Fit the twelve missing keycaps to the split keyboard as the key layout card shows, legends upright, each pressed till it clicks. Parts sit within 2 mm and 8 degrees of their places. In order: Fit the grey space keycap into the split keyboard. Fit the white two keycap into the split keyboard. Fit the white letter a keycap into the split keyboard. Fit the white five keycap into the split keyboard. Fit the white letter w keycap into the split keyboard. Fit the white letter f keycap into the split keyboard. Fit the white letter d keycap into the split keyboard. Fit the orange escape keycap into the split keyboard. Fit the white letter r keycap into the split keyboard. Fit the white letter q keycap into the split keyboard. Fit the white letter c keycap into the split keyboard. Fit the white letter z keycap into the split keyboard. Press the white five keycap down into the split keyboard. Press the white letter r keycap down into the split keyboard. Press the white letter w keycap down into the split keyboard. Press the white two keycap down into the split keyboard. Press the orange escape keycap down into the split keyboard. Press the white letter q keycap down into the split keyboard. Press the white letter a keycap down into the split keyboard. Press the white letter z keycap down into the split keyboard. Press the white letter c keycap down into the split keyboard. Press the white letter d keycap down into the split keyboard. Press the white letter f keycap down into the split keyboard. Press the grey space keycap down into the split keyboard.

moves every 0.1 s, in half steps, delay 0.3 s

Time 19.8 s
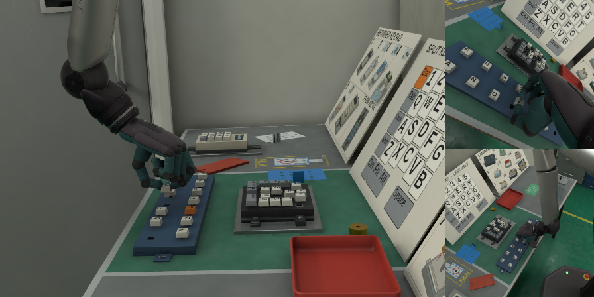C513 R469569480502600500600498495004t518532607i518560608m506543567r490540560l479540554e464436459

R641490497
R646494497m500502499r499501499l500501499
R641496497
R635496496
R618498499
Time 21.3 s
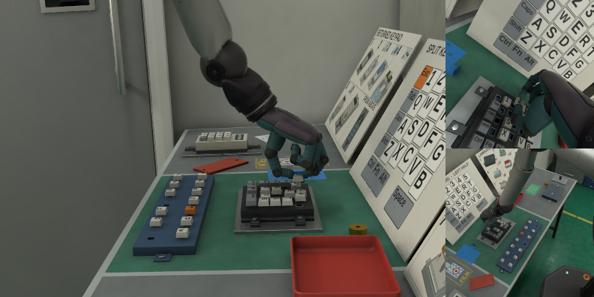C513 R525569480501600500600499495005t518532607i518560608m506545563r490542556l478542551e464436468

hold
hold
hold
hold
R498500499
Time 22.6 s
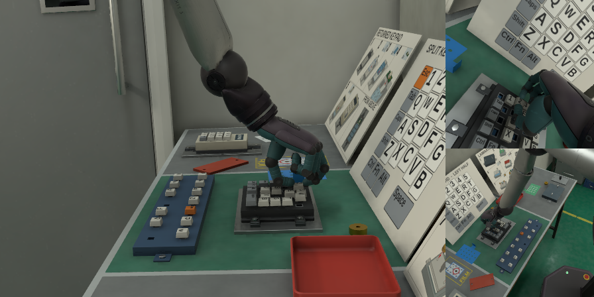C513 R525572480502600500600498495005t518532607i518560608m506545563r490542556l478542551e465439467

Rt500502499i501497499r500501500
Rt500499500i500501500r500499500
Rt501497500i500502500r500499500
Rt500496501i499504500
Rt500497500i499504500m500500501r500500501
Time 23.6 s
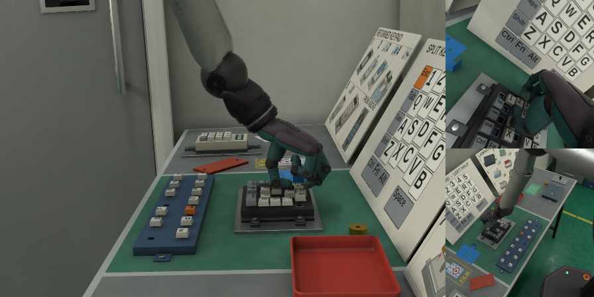C513 R525573480502600500600498495011t518528607i517564608m506545565r490541558l478542552e465440467

R441480539r500500502l500500502e493470517
R413484558r500500502e492470528
R387492574m500500501l500499501e493474539
R371496586e493480553
R361498592e493488562
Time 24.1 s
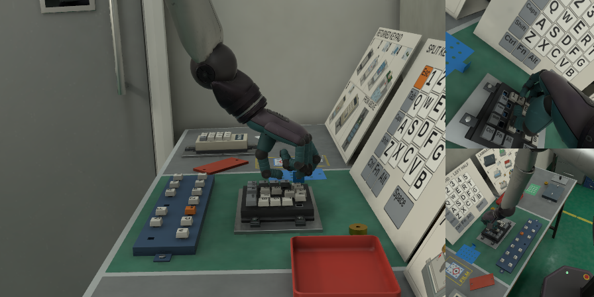C513 R519569483502600500600498495010t518529606i517565608m506544573r490540565l479540559e464435469

R358498595
R360498591
R367498586
R384504575
R405512561
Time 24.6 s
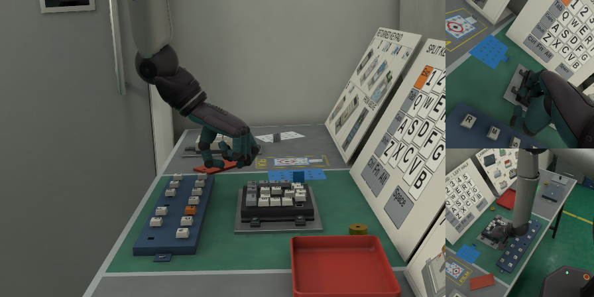C513 R493568502502600500600498495010t518530606i517565608m506544574r490540566l478539559e462431479

R429520544
R452526527
R472528515
R486528506
R495524502
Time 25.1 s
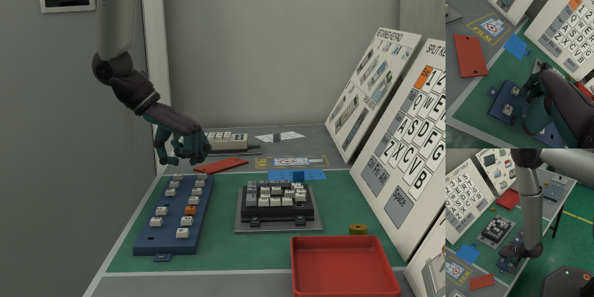C513 R473570514502600500600498495010t518530606i517565608m506544574r490540566l478539559e461435493

R498520499
hold
R499506497
hold
hold
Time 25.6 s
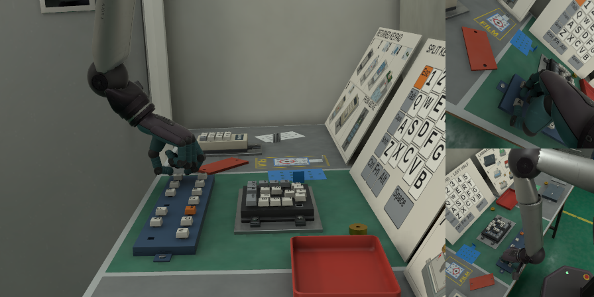C513 R470575517502600500600498495010t518530606i517565608m506544574r490540566l478539559e461441496

R498500499
hold
Rt500505500i501494499
hold
Ri501495500
R499498497t500498500i500499500
Rt500500499i500498499m500500499r500500499l501500499
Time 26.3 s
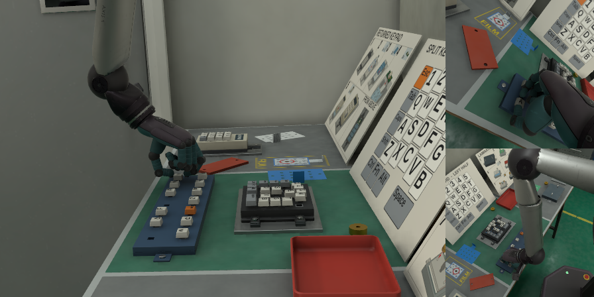C513 R470576517502600500600498495006t518532606i518562608m506544574r490540566l478539559e461442496

Rt500503498i500496498m500500497r500500497l501500497
R499498497t500503498i501496498
R499490497t500505498i501495498m500500497r500500497l501500497
R499482497m500500497r500500497
R498468499m500500497l500500498
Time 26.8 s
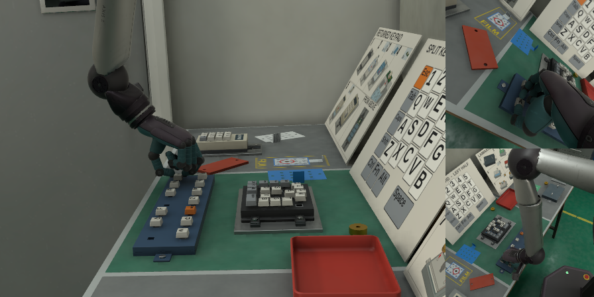C513 R470576517502600500600498495005t518532606i518560608m506544572r490540564l479539557e461442496

R503460495m500500497r500500497l500500498
R520454483e498452470
R542454468m500500497r500501497l500501498e499448459
R574460444e502450440
R603468425m500500497l500501498e503454429
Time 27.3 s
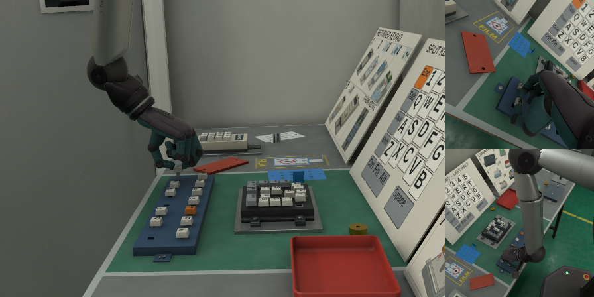C513 R470571516502600500600498495004t518533606i518560608m507544567r490540560l479539554e460438495

R624480409e506468420
R636488400m500501498r500501499l500501499
R636494400
R626496406
R605500420r499502499
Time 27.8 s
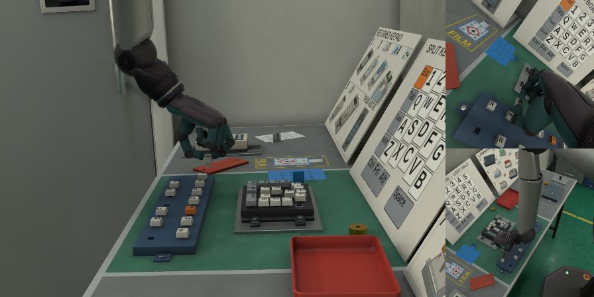C513 R485565506502600500600498495004t518533606i518560608m507544564r490541557l478541552e461428484

R583504437
R556512457
R535516473
R516522486
R506524492
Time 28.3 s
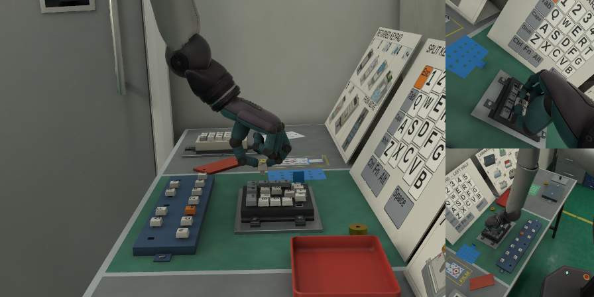C513 R510565488501600500600499495005t518533606i518560608m507545563r490543556l478541551e462429471

R502522496
R500518500
R498510499
hold
hold
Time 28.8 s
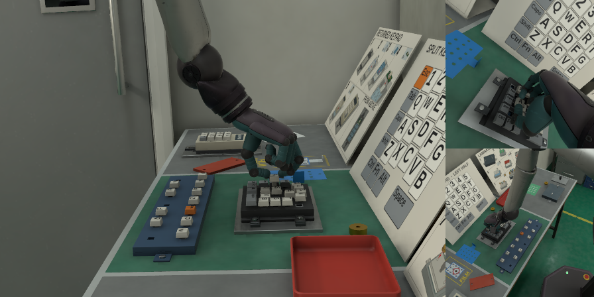C513 R515570485501600500600499495005t518533606i518560608m507545563r490543556l478541551e464434469

hold
R498500499
R498502499
R499504502
R499508502
R498510499
R498508499
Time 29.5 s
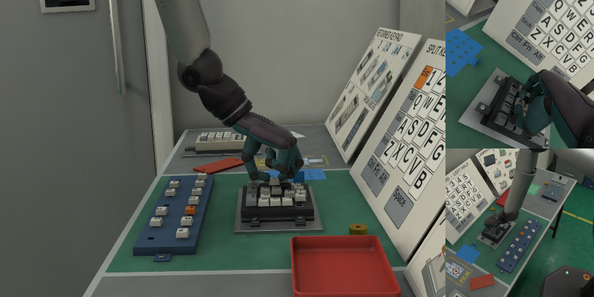C513 R515571485502600500600498495005t518533606i518560608m507545563r490543556l478541551e464435469

hold
hold
R498500499
hold
hold
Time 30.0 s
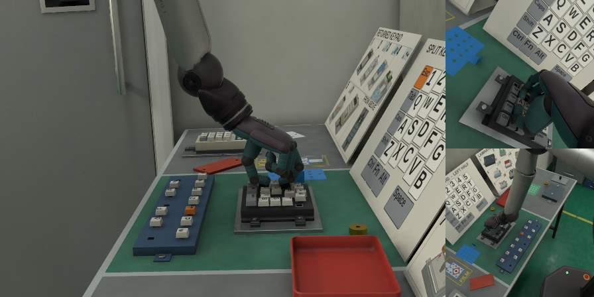C513 R515573485502600500600498495005t518533606i518560608m507545563r490543556l478541551e465437469

hold
Rt501504498
Rt500502499i500498499
Rt500499500i500501500
Rt500497501i500503500
Rt500496500i500504500
Rt500498500m500500502r500499501l500499501
Rm500499506r500499502l501498503
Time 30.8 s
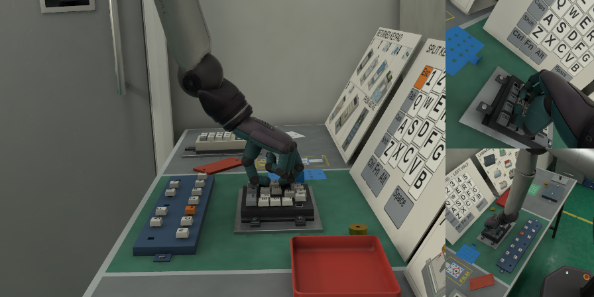C513 R515573485502600500600498495005t518532606i518560608m507545563r490543556l478541551e465437469

R498492499r500498506l501498505
R498484499m500500506r500499504
R485476503m500500506
R465476506r500498503l500500502
R433480512r500498503e493474492
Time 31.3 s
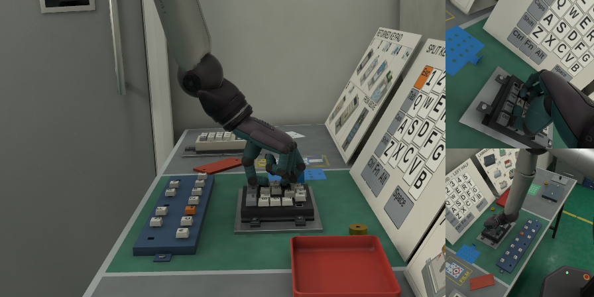C513 R515573485502600500600498495010t518529607i518564608m507544568r490541559l479539554e465437469

R400486518r500499503l500500502
R380490523
R370496524r500501501l501500502
R381502524r500501501
R400512518m500500501r500501501
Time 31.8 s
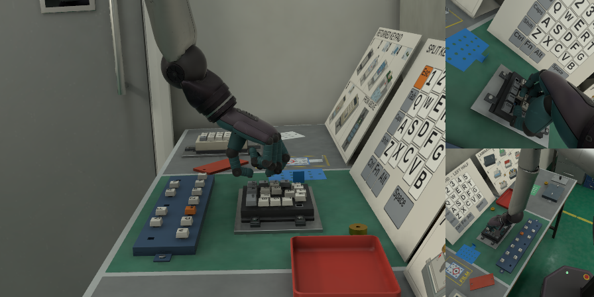C513 R506569487502600500600498495010t518529607i518564608m507544574r490539564l478539558e463432468

R428520512
R451526508
R470528505502502505500
R486528502502502510500
R496524500501500512500
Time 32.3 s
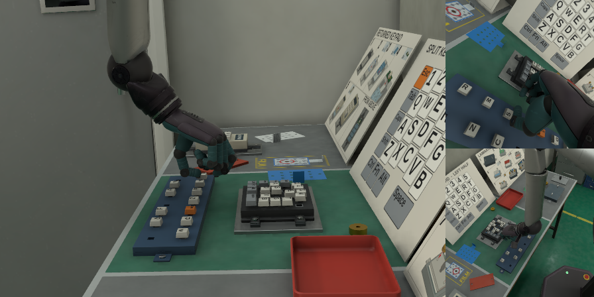C513 R484570491502600500600498495010t518529607i518564608m507544574r490540566l479539560e464434470

R498520499
R498512499
hold
hold
hold
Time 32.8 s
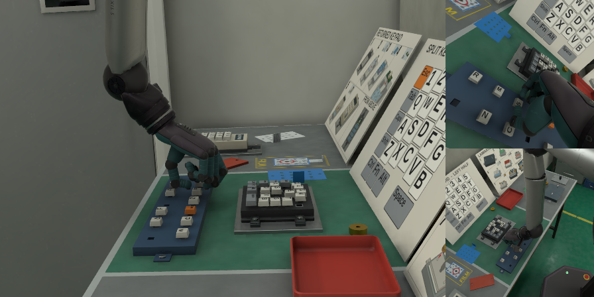C513 R480575492497600500600503494010t518529607i518564608m507544575r490540566l479539560e465438471

hold
hold
R499500497
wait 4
Rt499505500i500495500
hold
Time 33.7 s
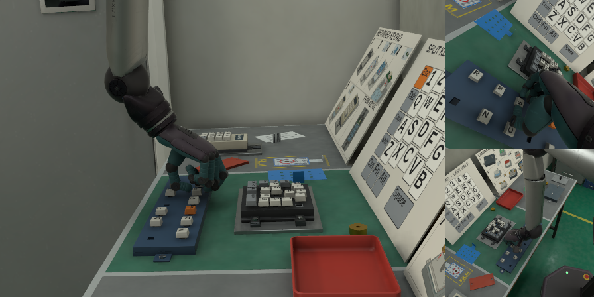C513 R480576492496600500600504494010t518529607i518564608m507544575r490540566l479539560e465439471

Rt500504500i500495500
Rt500498499i500499499
Rt501501498i501497498m500500499r500500499l500500499
Rt501503497i501495497m500500497r500500497l500500497
R498496499i501496498l501500497
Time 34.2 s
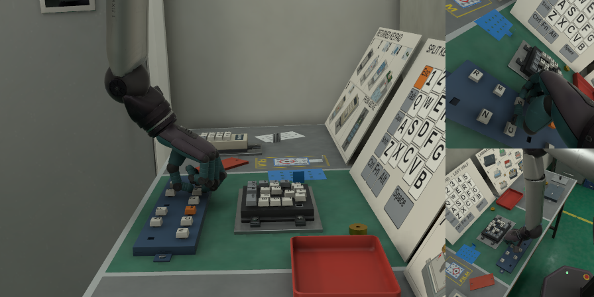C513 R480576492496600500600504494005t517533607i518561609m507544575r490540566l479539560e465438471

R498488499t500504498i501495498m500500497r500500497
R498480499m500500497r500500497l501501498
R498468499m500500497l500500498e493470492
R502458496500504496500m500500497r500500497l500500498
R512454490499514484500m500500497l500500498
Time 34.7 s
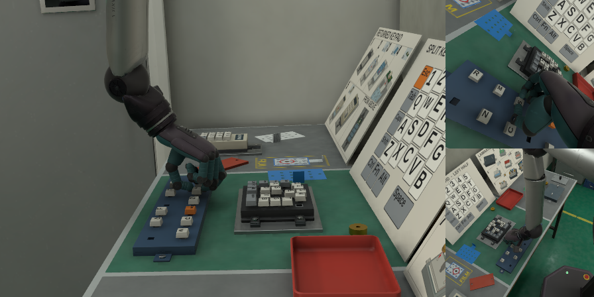C513 R480576492496600500600504494005t518532606i518560608m507544571r490540563l479539557e465438471

R522454484499526472500m500500497r500501497l500501498
R536462474502542462500
R550470465503558459500m500500497r500501498l500501498
R561484457509570457500
R568492452513576462500
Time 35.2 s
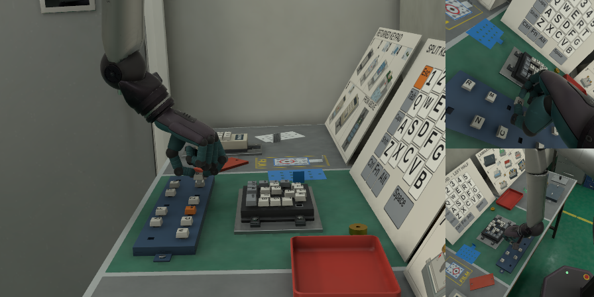C513 R482568491503600500599497488004t518533606i519560608m507544566r490540559l479540553e463433470

R572498450517578468500m500501499r499501499l500501499e509546473
R574498449521578477500e506536463
R574500449523580490500e503522456
R574500449524580501500e499514450
R576498450524580515500e497510449
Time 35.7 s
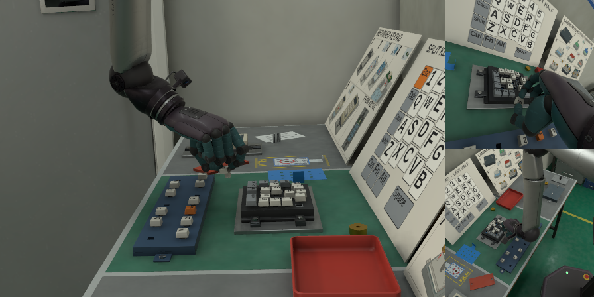C513 R496564483530596498579475444005t518533606i519560608m507544563r490541557l478541551e465440469

R575498451523578525500e497518449
R573496455521574534500e499530459
R566498460517568536500e501548471
R553500467513558536500
R540506476509546530500
